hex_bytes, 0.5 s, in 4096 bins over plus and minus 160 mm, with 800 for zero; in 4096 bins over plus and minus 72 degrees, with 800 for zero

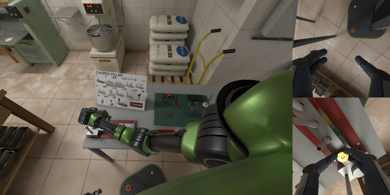R -290 824 350, -2 100 -4, -56 -5 -83, 17, tips 0 -17 144, 12 13 145, -12 22 147. L -241 838 -78, -11 96 25, 38 27 -88, 70, tips 0 44 145, 12 -43 147, -12 -43 147. Base. Head -28 54. Camera 1731, 0 81 58, 100 0 0

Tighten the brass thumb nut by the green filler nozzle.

800800800800800800CB280074883380087581D8008FC841800800800800800800713800800800800800800800800800800800800800800
